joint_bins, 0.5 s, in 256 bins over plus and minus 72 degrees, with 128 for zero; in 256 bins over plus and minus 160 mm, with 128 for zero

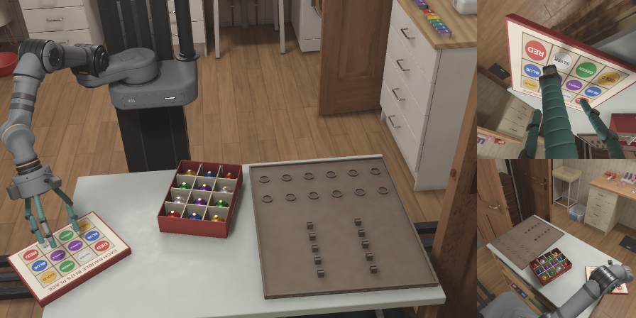R joints 63 -46 53 81 30 37 24, 676 -202 78, 41 22 -88, -89 -11 -44, 102. Torso joints 773. Base. Camera 1798 271 1164, -79 3 -61, 7 100 -4

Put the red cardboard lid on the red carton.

168 107 138 125 168 154 79 112 128 128 128 128
